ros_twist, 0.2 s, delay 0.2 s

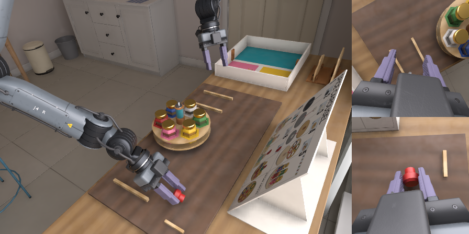R 342 -262 800, 67 12 -73, 18 -98 0, 32. L 224 208 952, 33 -26 -91, -62 -79 0, 56. Base. Camera 631 -571 1402, -50 61 -62, 82 57 -10

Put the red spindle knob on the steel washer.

right_twist: {linear: {x: -0.034, y: 0.030, z: 0.088}, angular: {x: -0.41, y: 0.50, z: 1.77}}
right_gripper: {position: 0.019}
left_twist: {linear: {x: 0.000, y: 0.000, z: 0.000}, angular: {x: 0.00, y: 0.00, z: 0.00}}
left_gripper: {position: 0.056}
cmd_vel: {linear: {x: 0.000, y: 0.000}, angular: {z: 0.00}}
